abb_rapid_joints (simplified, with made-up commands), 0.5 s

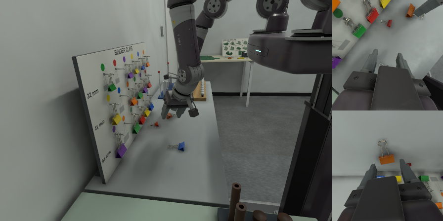R joints 13 37 87 38 101 14 47, 464 -226 63, 39 16 -91, -37 93 0, 67. L joints -15 61 18 110 -28 -42 -20, 430 16 123, 37 -43 -82, -85 -51 -12, 54. Torso joints 842. Base. Camera 310 678 425, 19 -90 -39, -98 -19 -5
T_ROB_R: MoveAbsJ [12.7,37.3,87.0,37.6,100.8,14.0,47.2], v10, fine, tool0;
T_ROB_R: g_MoveTo 67.4;
T_ROB_L: MoveAbsJ [-15.2,60.6,18.0,109.9,-27.9,-41.9,-19.6], v10, fine, tool0;
T_ROB_L: g_MoveTo 54.4;
Set_torso [842.1];
Set_base [0.0,0.0,0.0];

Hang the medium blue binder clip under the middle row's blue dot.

T_ROB_R: MoveAbsJ [12.7,37.4,87.0,37.6,100.8,14.0,47.2], v10, fine, tool0;
T_ROB_L: MoveAbsJ [-22.5,62.8,18.0,108.8,0.5,-27.1,1.5], v150, fine, tool0;
T_ROB_L: g_MoveTo 56.9;
